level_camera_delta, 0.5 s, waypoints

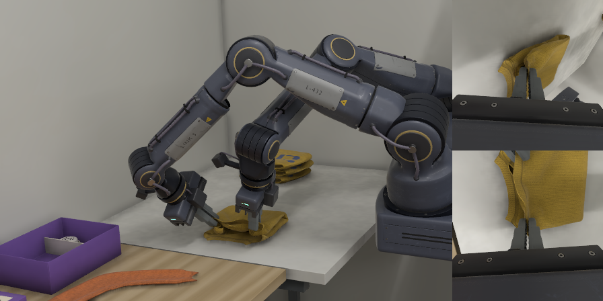R 34 536 1550, -5 89 45, 43 -39 81, 3. L -60 539 1596, 55 68 48, 34 -71 62, 3. Base. Camera 1362, -1 23 97, 100 5 0

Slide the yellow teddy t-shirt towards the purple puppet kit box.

R500507499505500498497 L499506499500500500497 B501500500
